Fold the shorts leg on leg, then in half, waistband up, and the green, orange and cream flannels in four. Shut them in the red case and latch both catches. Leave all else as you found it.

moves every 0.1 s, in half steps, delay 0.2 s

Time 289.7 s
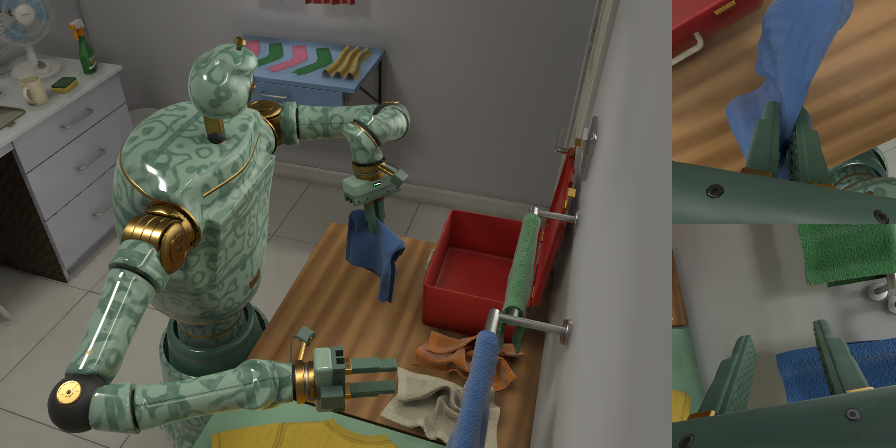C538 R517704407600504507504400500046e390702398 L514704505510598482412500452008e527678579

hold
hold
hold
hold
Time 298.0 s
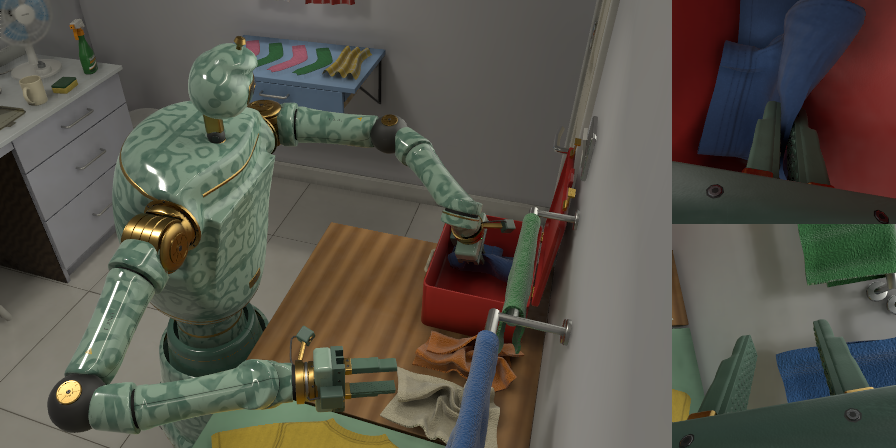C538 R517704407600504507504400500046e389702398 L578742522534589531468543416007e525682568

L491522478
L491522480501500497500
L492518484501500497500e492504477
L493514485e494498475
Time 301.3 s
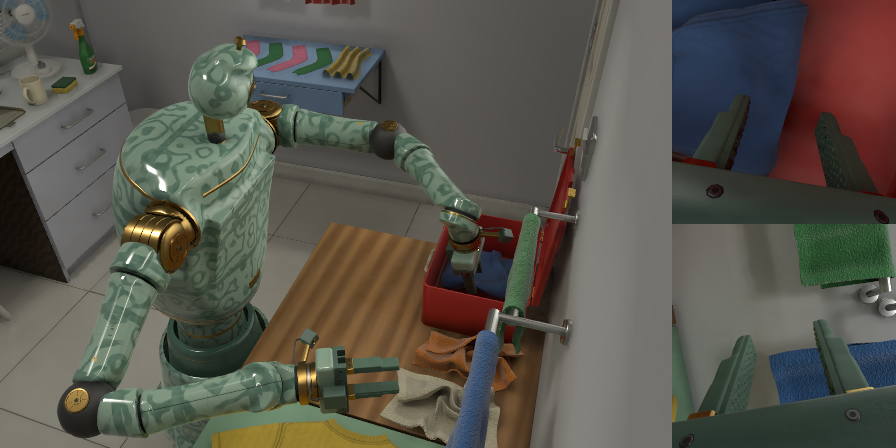C538 R518704407600498505497400505046e391710400 L571743506526596509464518408052e525684566

R514498504489504485500 L499446496480512485500
R516498505489504485500 L501444496477516482500
R518498504489504485500 L499444492477516482497
R521498506489504485500 L497444491479516482500
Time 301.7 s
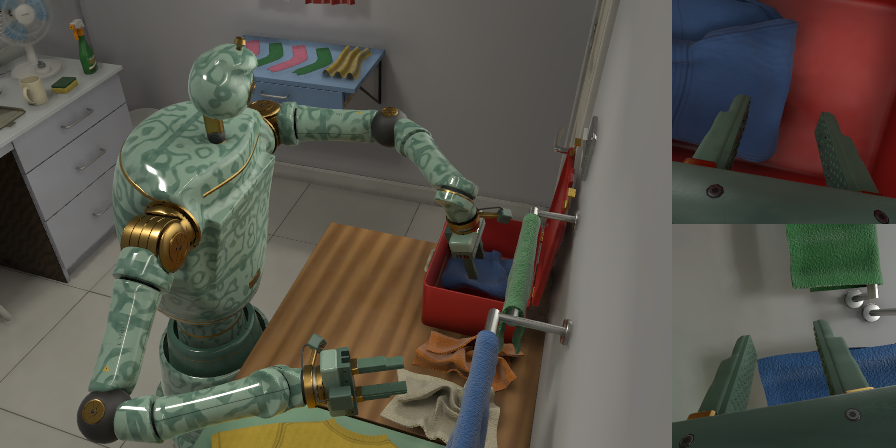C538 R521704408599488503488402513046e395721405 L571731505532595500461513409052e526678572

R521500506489504487500 L497446491479514482500
R521498506489504487500 L497452491480514483500
R518498504489504487500 L499460490480514485500
R518498504489504487500 L500466487480516483500
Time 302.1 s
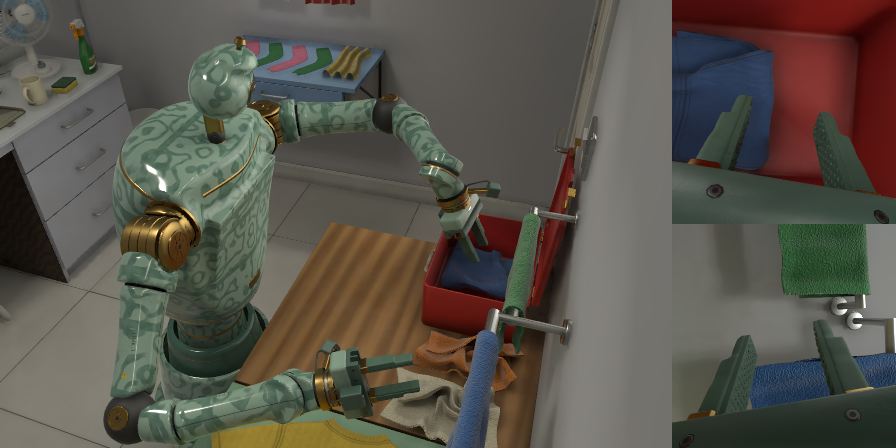C538 R526704409597477501478405522046e401730411 L571719503544588480451505413049e527676584

R518500504491504486500 L499470484477516480500
R518498504492504488500 L500472481474516479500
R520498504490504489500 L503474478475518481500
R520496504489504487500 L504474473477518480500
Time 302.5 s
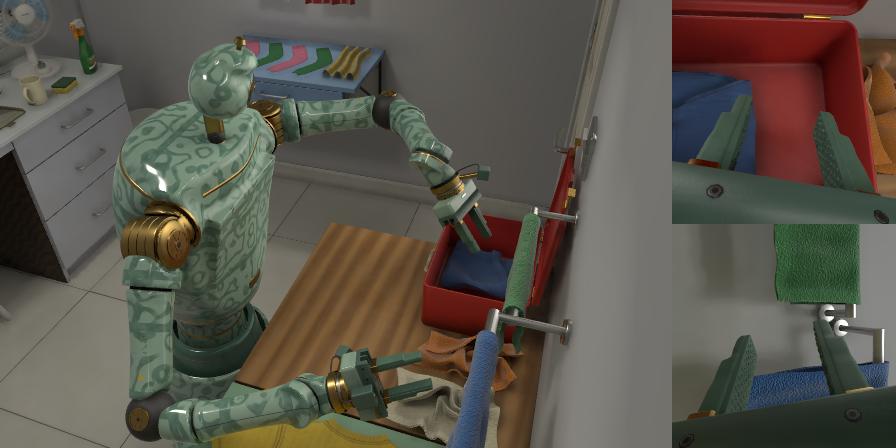C538 R530704410595467501469410530046e408737416 L570711500551577461441498419049e527678592

R520498504491504486500 L503474472477516480500
R520498504492504488500 L503474470477516480500
R520498504490504489497 L505476469477516480500
R520498504490504489500e530500507 L506476466477516480500
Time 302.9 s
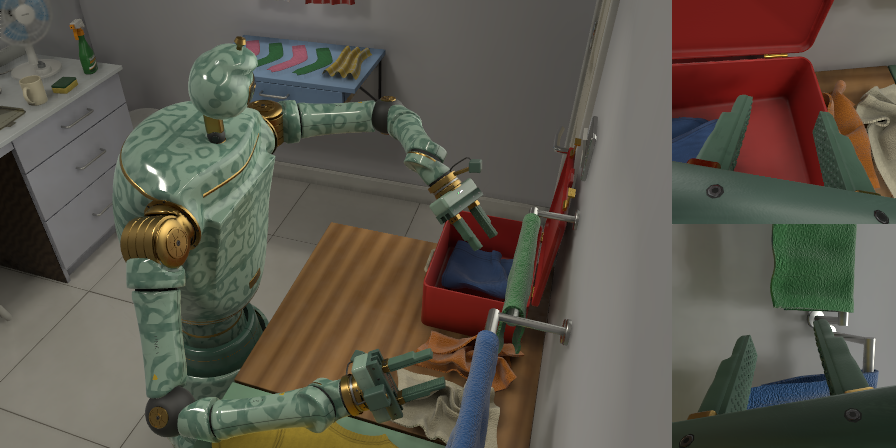C538 R535703411591458501461416538046e415740420 L571705494555559442431494428049e526685597

R520498504492504490500e528498503 L508478466477516482500
R518496504492502490500e528498508 L506480466479516482500
R518496503492502490500e528498508 L506482468480514483500
R518498503492504490500e527498506 L505482469480514483500
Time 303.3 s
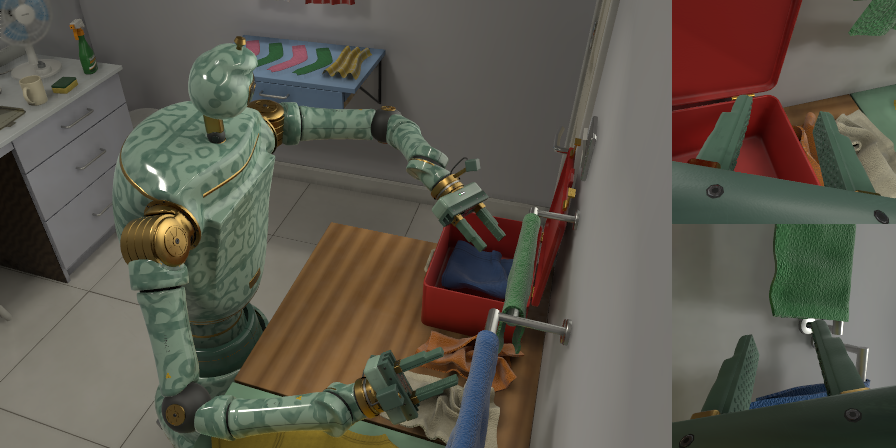C538 R540703412587451502455422545043e421741423 L573700487554540426421493439049e525692597

R516498503492504490500 L505484471480514483500
R514496504493502492500 L506486473482512485500
R511496503493502492500 L505488475483510487500
R509498501493502492500e519492500 L504488480485510486500
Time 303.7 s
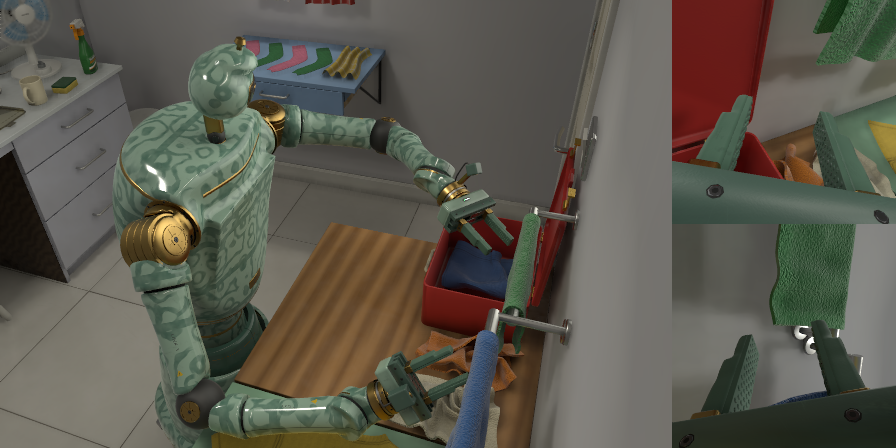C538 R544703412583444503450429550043e428741424 L575696480549521416414495449049e525698594

R507500502494502494500e516490497 L504492486485510488500
R505498503494502494500 L501494489486510490500
R503498503496502495500e510494499 L500496494489508491500
R500498500499502496500e505496496 L499498498
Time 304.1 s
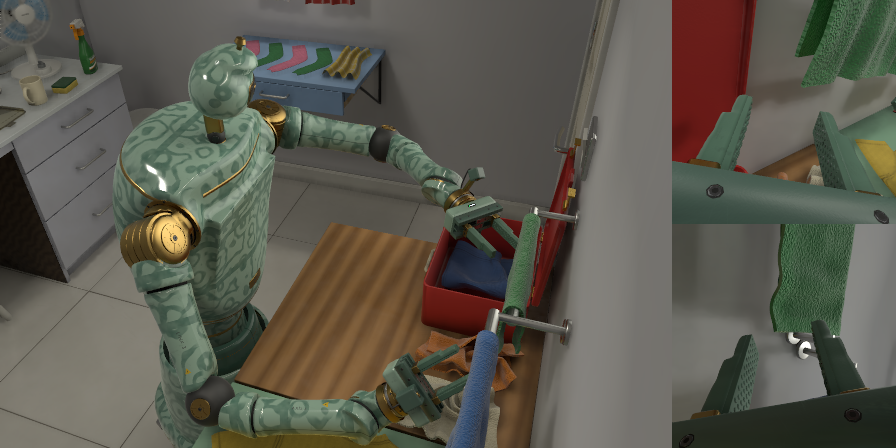C538 R546703413579440505447435555043e432739424 L576694475544507410410498456049e524702591

L498498501497502499500
hold
hold
R504498501 L501498496
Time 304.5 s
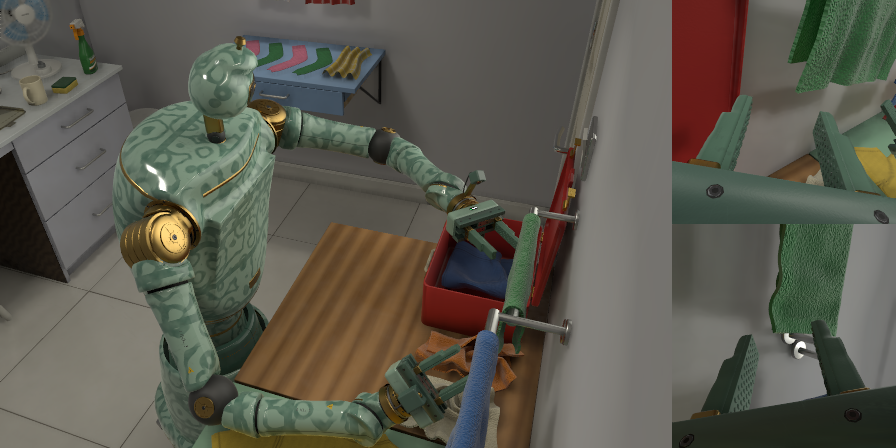C538 R547703413578437505446438556043e433738424 L576694474540500408408500460049e524703590

R513494500 L501496491500500500497
R518490498e518484490 L501492485
R523486499e522476484 L502490480
R527484498e525474487 L503490476
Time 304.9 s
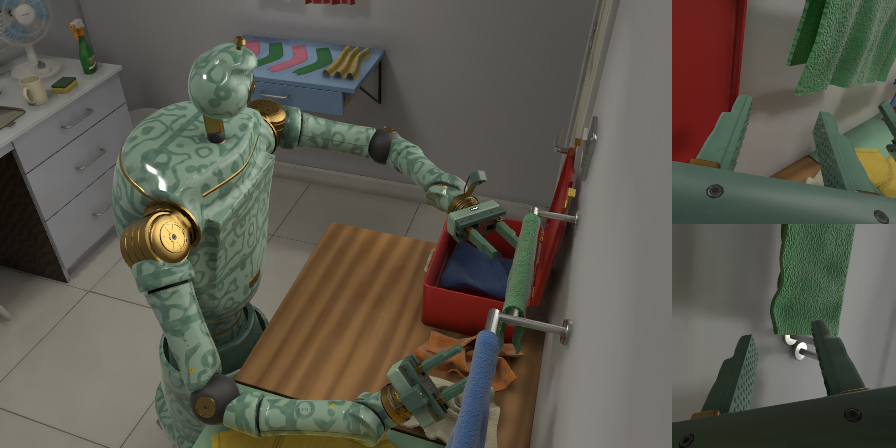C538 R548702413578437505446438556043e435738424 L576693473540500408408500460047e524702589

R527482498e525476492 L505490475
R521484499 L502492474
R515484501500500500497 L498492475502500499497
R509484503 L495494478
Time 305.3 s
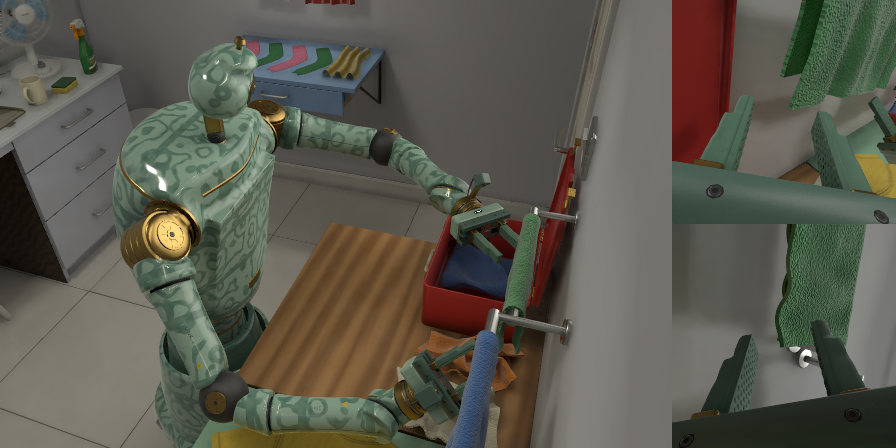C538 R554699412578437505446438556043e440732422 L577692468540500408408500460046e525700584

R506480504 L492496477
R504480505 L494498477
R501482504 L494498477500498500497
R501486504 L494498481
